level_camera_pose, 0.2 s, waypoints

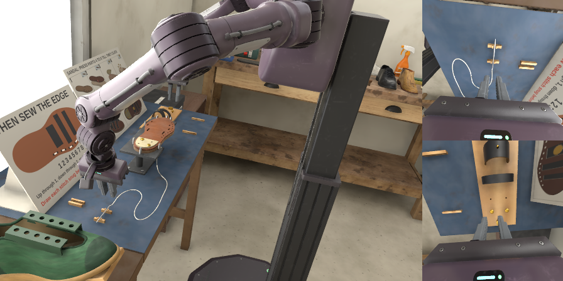R -90 565 1524, 0 100 0, -98 0 21, 22. L -193 585 801, 7 94 33, -98 0 21, 14. Base. Camera 646, 6 44 89, 99 -14 0
R477641631500600500402500521022 L452646450507594533402500521014 B500500500

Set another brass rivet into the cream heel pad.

R478647631500600500402500521022
